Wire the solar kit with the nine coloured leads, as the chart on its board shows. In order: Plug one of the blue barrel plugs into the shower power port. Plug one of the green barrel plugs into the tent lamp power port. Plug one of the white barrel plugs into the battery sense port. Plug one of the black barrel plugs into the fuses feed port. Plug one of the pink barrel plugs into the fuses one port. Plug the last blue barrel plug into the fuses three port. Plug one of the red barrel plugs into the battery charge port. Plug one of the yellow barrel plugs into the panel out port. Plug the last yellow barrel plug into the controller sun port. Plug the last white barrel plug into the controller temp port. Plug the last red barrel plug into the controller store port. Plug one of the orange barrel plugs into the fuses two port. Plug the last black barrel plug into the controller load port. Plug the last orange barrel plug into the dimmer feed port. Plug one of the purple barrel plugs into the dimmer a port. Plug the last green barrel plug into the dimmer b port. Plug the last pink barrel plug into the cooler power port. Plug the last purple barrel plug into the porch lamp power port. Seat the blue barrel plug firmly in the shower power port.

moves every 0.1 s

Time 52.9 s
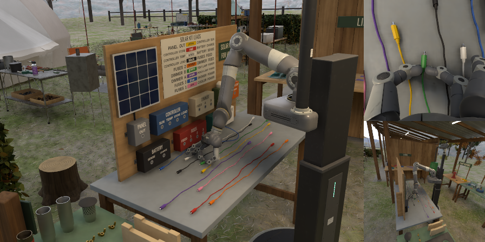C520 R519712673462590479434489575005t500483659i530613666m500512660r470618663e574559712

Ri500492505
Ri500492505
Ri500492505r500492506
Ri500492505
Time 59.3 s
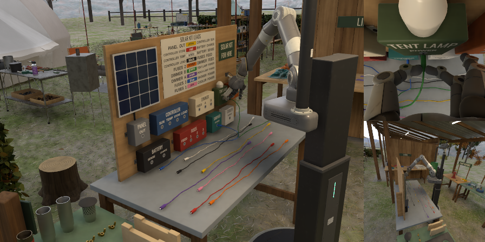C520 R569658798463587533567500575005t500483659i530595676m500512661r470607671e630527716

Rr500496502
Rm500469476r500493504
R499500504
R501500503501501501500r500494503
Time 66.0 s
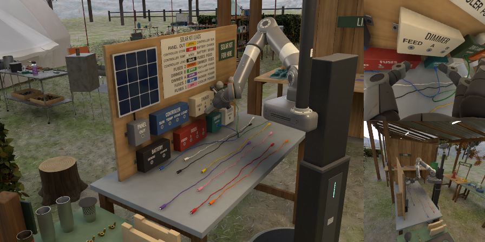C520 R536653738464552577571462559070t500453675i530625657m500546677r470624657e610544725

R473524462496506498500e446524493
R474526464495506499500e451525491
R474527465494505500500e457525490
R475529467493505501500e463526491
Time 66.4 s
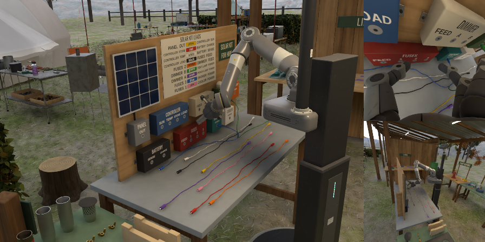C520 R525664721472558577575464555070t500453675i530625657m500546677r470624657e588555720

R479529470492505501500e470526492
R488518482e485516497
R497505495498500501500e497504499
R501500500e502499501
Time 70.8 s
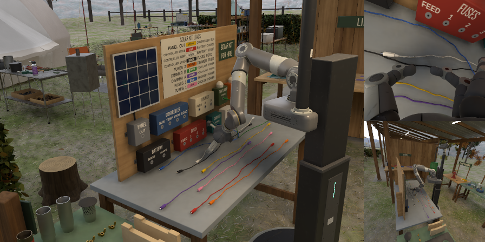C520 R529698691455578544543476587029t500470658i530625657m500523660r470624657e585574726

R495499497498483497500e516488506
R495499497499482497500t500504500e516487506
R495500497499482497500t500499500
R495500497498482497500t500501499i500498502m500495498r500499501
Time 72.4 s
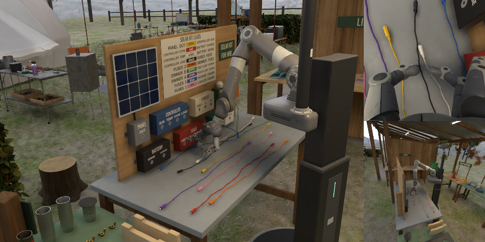C520 R519699683457588483438484577020t500477658i530618663m500520660r470625657e589551720

R492502496498483496500i500503497
R492504496499482497500
R492504495499483497500i500505496
R494506496499490498500
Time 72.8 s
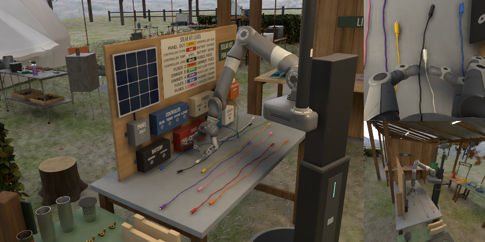C520 R516701681467590471419489557020t500477658i530616665m500520660r470625657e583552716

R495507496500496499500
Ri500505496
Ri500504496
hold
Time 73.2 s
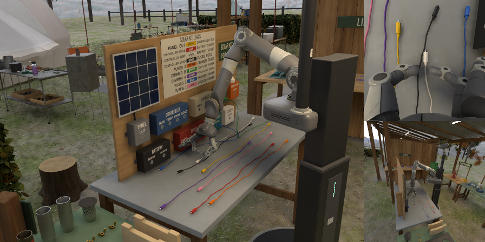C520 R515703680469590470417490554020t500477658i530622660m500520660r470625657e581553715

Ri500504496
Ri500503497
hold
R500500500
Ri500503497
hold
Ri500503497
R500501500i500503497m500501500
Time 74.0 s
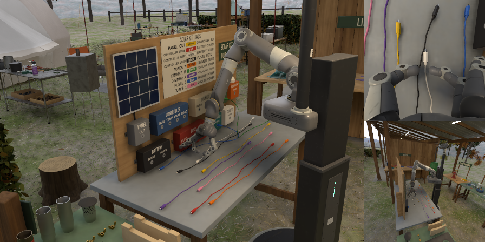C520 R515703680469590470417490554020t500477658i530618663m500520660r470625657e581553715

R497503499500502500500i500506495
R493505497500505500500
R491510496500508501500
R492514497500510501500m500499500
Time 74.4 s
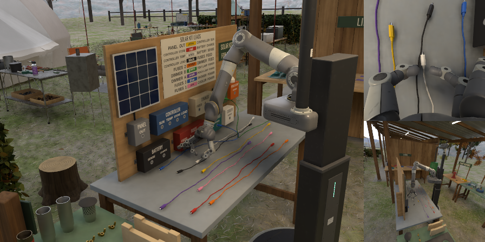C520 R512707678466590473422489562021t500477658i530624658m500521660r470625657e578556714

R495515498500507500500t500502499i500500499m500496498r500498502
R498514500500503500500t500501500i500501499m500499500r500499500
R499510500t500503499i500499500m500496498r500498502
R500506500t500504498i500493506m500494497r500495504
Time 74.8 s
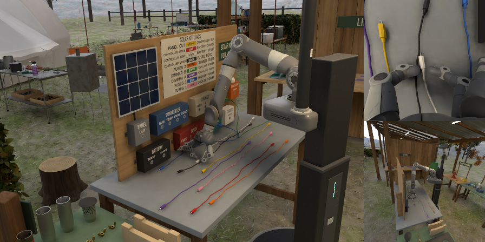C520 R511712678465590474425490566017t500478657i530624657m500519659r470623658e576561715

R501503499t500501501i500501499m500500501r500502499
R500502500
hold
Rt500502502i500502498m500497501
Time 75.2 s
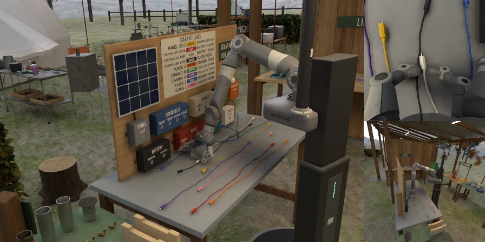C520 R511712678465590474425490565015t500480657i530624657m500518660r470624657e576562715

Rt500503501m500495500
Rt500503501
Rt500498501m500495500
Rm500495500
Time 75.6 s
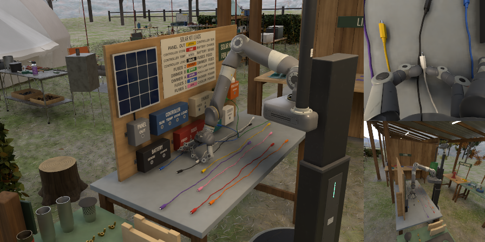C520 R511712678465590474425490565008t500482657i530625657m500513660r470624657e576562715

Rm500495500
Rt500501500i500500501m500498498
Rt500507498i500496504m500490494r500496503
Rt500512495i500493506m500483489r500493506
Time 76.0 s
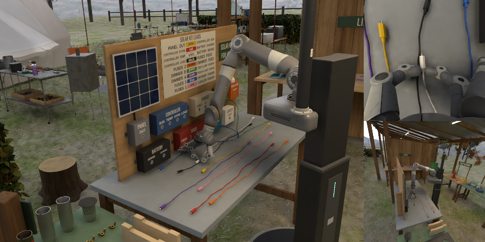C520 R511712678465590474425490565006t500481657i530623658m500511660r470622659e576562715

Rt500514494i500493506m500479487r500493506
Ri500492506m500479486r500492506
Ri500492506r500492506
R499503501t500514493i500492506m500478485r500492506
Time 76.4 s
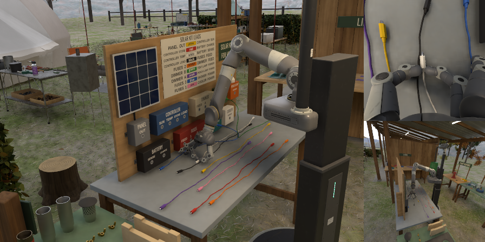C520 R511712678465590474425490565006t500482657i530614666m500511661r470614665e576562715

Ri500492505r500492505
Ri500492505r500492505
Ri500492505r500492505
Ri500492505r500492505
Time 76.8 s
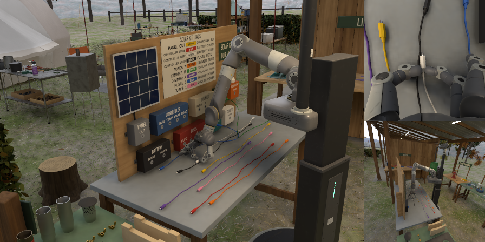C520 R511712678465590475425489565006t500482657i530605672m500511661r470612667e576562715

R500503500i500492504r500492505
hold
hold
R502497498i500496501r500492505
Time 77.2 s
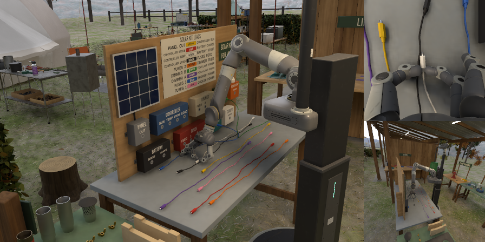C520 R511712678464590475425489565006t500482657i530597675m500511661r470610668e576562715

R504490497499501500500
R507480494499504500500t500514492r500492505
R508471491499507500500r500493504
R507466483498511500500
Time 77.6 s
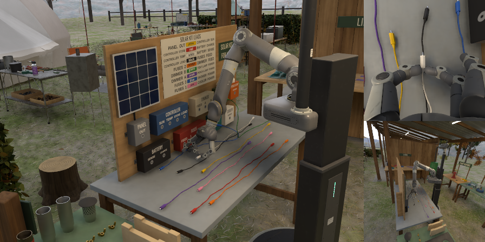C520 R514702675462590477431489572005t500482659i530594676m500511660r470600674e579554714

R505466476498515501500
R501471470499518501500
R496478466499518501500
R491485464498518501500e487494483
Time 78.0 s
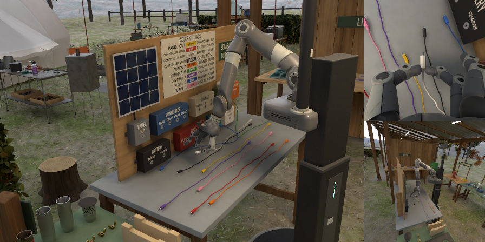C520 R514691663456589485450490586005t500482659i530594676m500511660r470598675e579543706

R489490464498518501500e482501483
R488494466499517501500
R487497466499517501500
R486499467498518501500
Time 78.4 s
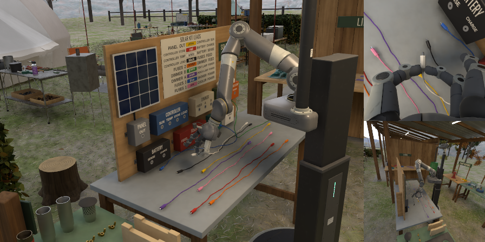C520 R509688648453588496476492597005t500482659i530594676m500511660r470598675e570544697

R485500468498518501500
R482501471499518501500
R479502472499518502500e474512469
R476504476499518501500e477515471
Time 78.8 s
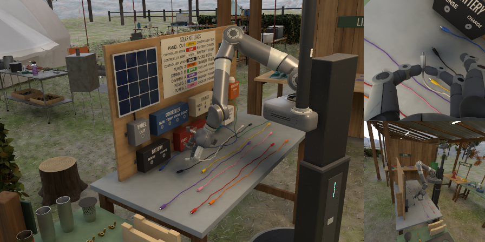C520 R500688634452587508508495600005t500482659i530594676m500511660r470598675e559548684

R472506483499517501500
R469507491499517501500
R467508499499518501500
R466510507499518502500
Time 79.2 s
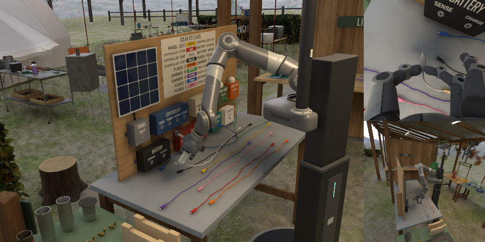C520 R487691631454587519531496595005t500482659i530594676m500511660r470598675e551555673

R467511514499518502500e488521491
R467511520499518501500e490522496
R467511523499517501500
R469511523499515502500
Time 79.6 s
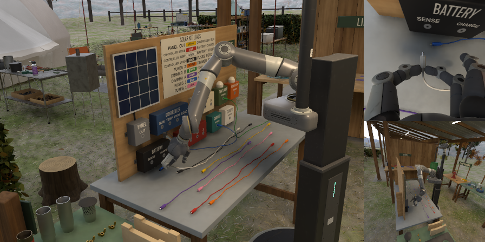C520 R471697640460587530559499581005t500482659i530594676m500511660r470598675e546565669

R473510521499512502500
R478508518499508501500
R482506515499505501500
R486504511
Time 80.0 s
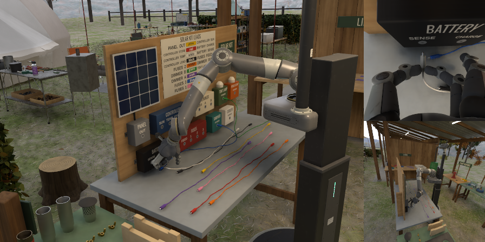C520 R461701647463587533568501573005t500482659i530594676m500511660r470598675e544573669

R491503507
hold
hold
R500500500
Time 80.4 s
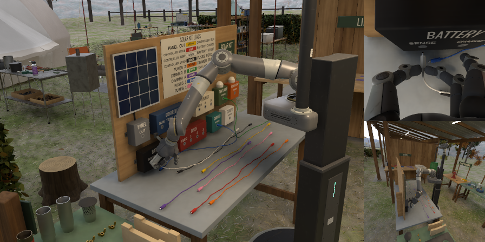C520 R459701649463587533568501574005t500482659i530594676m500511660r470598675e543574669

R500500500
hold
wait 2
R497499502501500499500
R494499505
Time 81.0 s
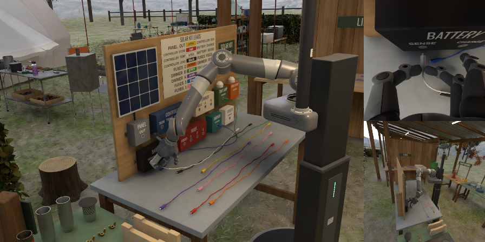C520 R459701649463587534568500574005t500482659i530594676m500511660r470598675e543575669

R494500504
R496500504
R498499502
R498499502
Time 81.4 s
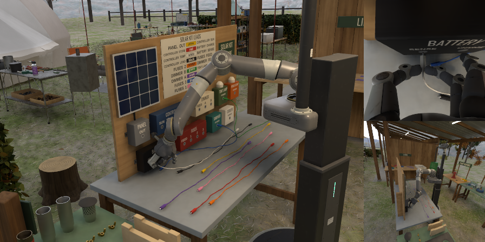C520 R457701650463587534568500574005t500482659i530594676m500511660r470598675e543576669

hold
hold
hold
R499498502t500519488m500472480r500499500
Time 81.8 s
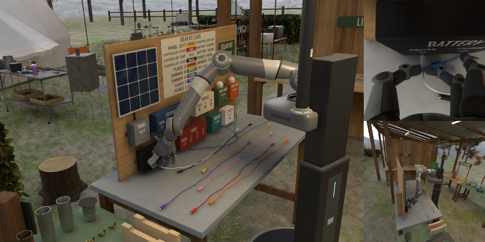C520 R457701651463587534568500574005t500482659i530594676m500511660r470598675e543576669

R499498503t500520487m500471479
R499498504m500470478r500498500
R498498505t500521486r500497501
R498498505
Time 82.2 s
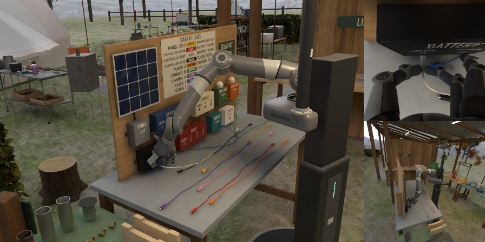C520 R456701651463587534567500574005t500482659i530594676m500510661r470595676e543575670

R497498506
hold
Rt500517490m500477484
R502501500
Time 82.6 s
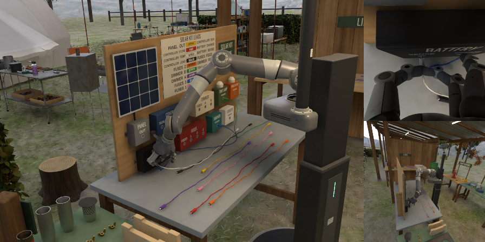C520 R456700652463587534568500573000t500487656i530594676m500504657r470595676e543575670

R502501499
Rm500476483
Rt500517490e500503502
hold
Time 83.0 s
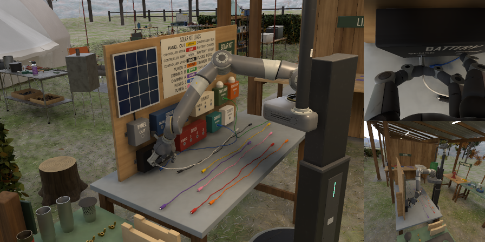C520 R456700652463587534568500574000t500488656i530594676m500504657r470595676e543576670

Rt500514491i500495502m500478485r500495502
R500500500t500511493i500493503m500483488r500491503
Rt500507494i500499501m500488491r500498501
Rt500498498i500515493m500502498r500515493
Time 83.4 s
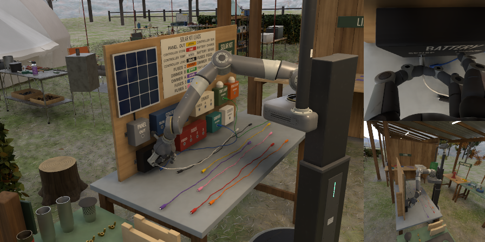C520 R456700652463587534568500574000t500487656i530590678m500504657r470589678e543576670

Rt500489500i500524488m500516502r500530484
Rt500487502i500529482m500520504r500522488
Rt500489502i500519487m500516504r500516489
Rt500494502i500513489r500512490
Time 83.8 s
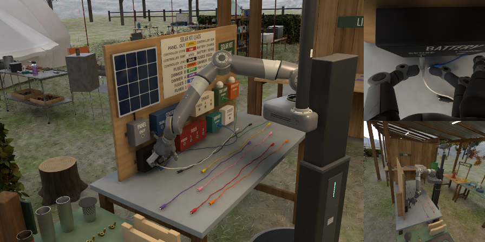C520 R456700652463587534568500574023t500476657i530619661m500522660r470616664e543576670

Rt500498501m500502501
Rt500501500i500504497m500499500
Rt500501500
R501499500
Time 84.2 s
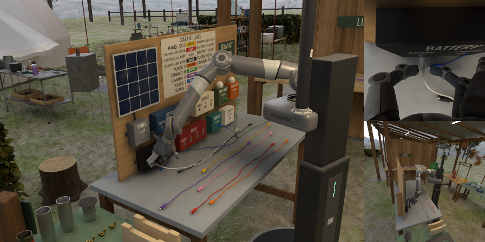C520 R456700652463587534568500574023t500476657i530625656m500522660r470624657e543576670

hold
Rt500501501m500499500
R502498499t500501500
R503496498t500502500m500499500
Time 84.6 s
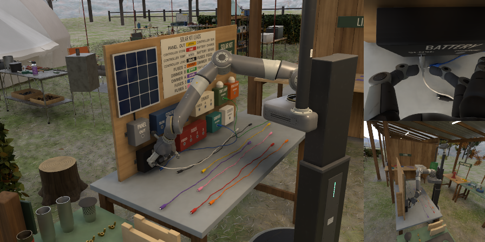C520 R457700652463587534568500574022t500476658i530625657m500521660r470624657e544575670

R504493497501500501500t500501500
R505490496502500502500
R505487496505500506500
R505487496509499510500
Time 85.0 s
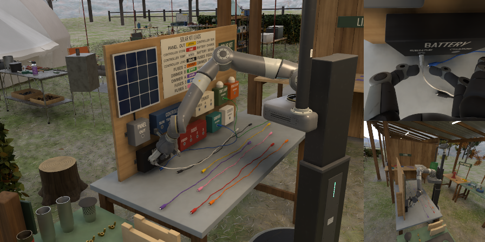C520 R459695650457582539567500574021t500477658i530625657m500521660r470624657e544570668

R505488495511499512500
R505489495512500512500
R504490496512500512500
R504491497512499512500
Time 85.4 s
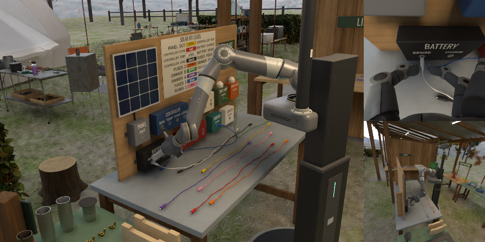C520 R460690649443565551566500575021t500477658i530625657m500521660r470624657e543567658

R504490498512499513500
R503490498512500513500e496508478
R500495499512500513500e494518478
R496502503512500512500
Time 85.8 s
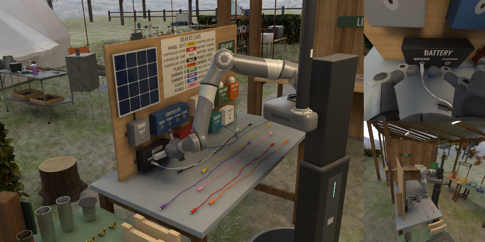C520 R461686648433545558566500576021t500477658i530625657m500521660r470624657e541571648

R495509503509499510500
R498515501506499507500
R500515501504500504500
R500511501
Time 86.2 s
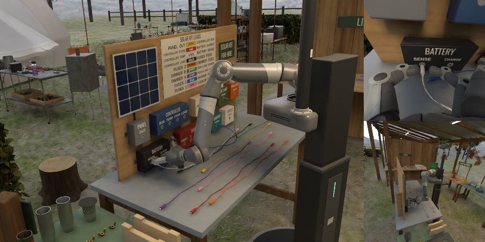C520 R459692649428531562565500576021t500477658i530625657m500521660r470624657e539582641

R500506500
hold
R501501500
hold
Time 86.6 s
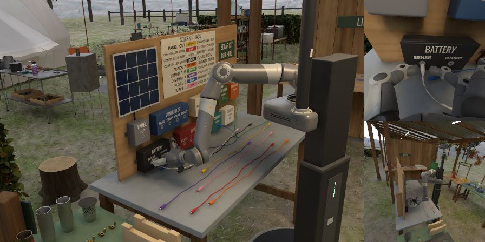C520 R459693649428531562565500576021t500477658i530625657m500521660r470624657e539583641

hold
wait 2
R498505502500500501500
R497512504
R497515503
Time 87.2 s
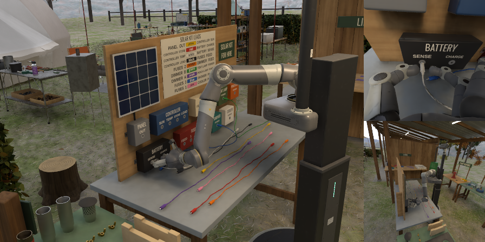C520 R458695650428531562565500576021t500477658i530625657m500521660r470624657e539586641

R498514502
R498512502
R499509502t500504500m500496500
R499504501t500505500m500495500
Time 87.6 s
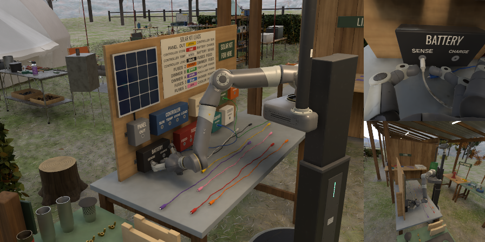C520 R457701651428531562565500576020t500477658i530625657m500520660r470624657e538591640

R500502500m500495500
Rt500504500m500495500
Rt500503500m500495500
Rt500503500m500495500
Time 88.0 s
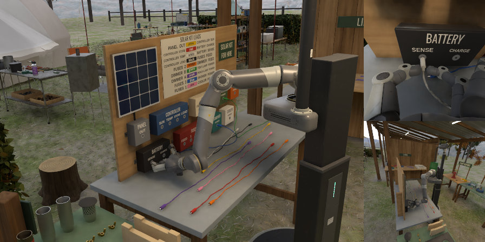C520 R457701651428531562565500576009t500482658i530625657m500514660r470624657e538592640

Rt500504500m500495500
Rt500504500m500495500
Rt500504500m500495500
Rt500501498m500497498
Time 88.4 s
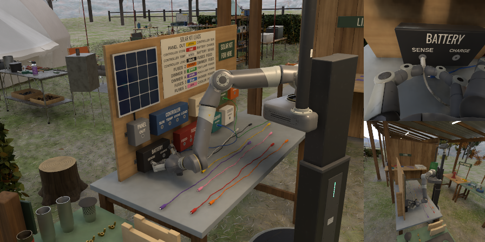C520 R457701651428531562565500576001t500485659i530625657m500510661r470624657e538592640

Rt500508494i500497502m500487491r500495504
Rt500514490i500494505m500477483r500493506
Rt500518487i500493506m500472478r500493506
Ri500492506r500492506
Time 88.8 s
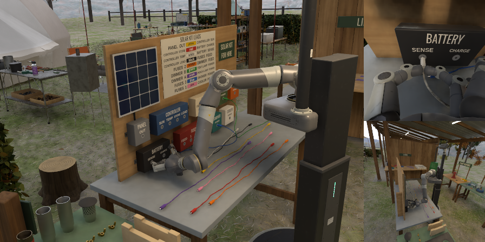C520 R457701651428531562565500576001t500485658i530621660m500509660r470620661e538592640

Rt500518488i500492506m500473480r500492506
R500499501t500515491i500492506m500477484r500492506
R499497502t500511493i500492505m500482488r500492505
R497495503t500509495i500492505m500485491r500492505
